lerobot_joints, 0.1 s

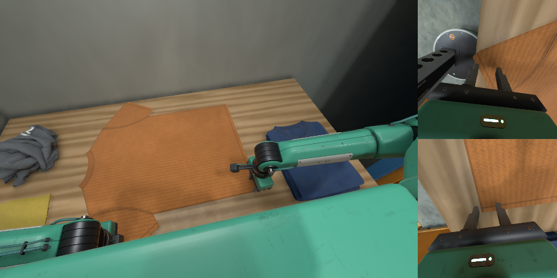R joints 58 58 -100 129 -129 74 -12, 350 -238 840, 0 -1 -100, 100 2 0, 40. L joints 56 64 -114 142 35 -72 2, 234 252 842, 0 -1 -100, 100 2 0, 40. Torso joints 730. Base. Head -12 54. Camera 125 -14 1511, 57 -12 -82, -20 -98 0
{"right_j1.pos": 57.6, "right_j2.pos": 57.9, "right_j3.pos": -100.0, "right_j4.pos": 129.3, "right_j5.pos": -128.8, "right_j6.pos": 74.1, "right_j7.pos": -12.4, "right_grip.pos": 37, "left_j1.pos": 55.5, "left_j2.pos": 64.2, "left_j3.pos": -113.9, "left_j4.pos": 142.2, "left_j5.pos": 34.7, "left_j6.pos": -72.4, "left_j7.pos": 1.7, "left_grip.pos": 37, "t1.pos": 730.1, "forward.pos": 0.0, "left.pos": 0.0, "turn_left.pos": 0.0, "pan.pos": -11.6, "tilt.pos": 54.5}

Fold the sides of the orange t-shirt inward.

{"right_j1.pos": 57.6, "right_j2.pos": 57.7, "right_j3.pos": -100.0, "right_j4.pos": 128.7, "right_j5.pos": -128.8, "right_j6.pos": 73.8, "right_j7.pos": -12.7, "right_grip.pos": 37, "left_j1.pos": 55.4, "left_j2.pos": 64.1, "left_j3.pos": -114.0, "left_j4.pos": 141.8, "left_j5.pos": 34.6, "left_j6.pos": -72.1, "left_j7.pos": 1.6, "left_grip.pos": 37, "t1.pos": 730.0, "forward.pos": 0.0, "left.pos": 0.0, "turn_left.pos": 0.0, "pan.pos": -11.6, "tilt.pos": 54.5}
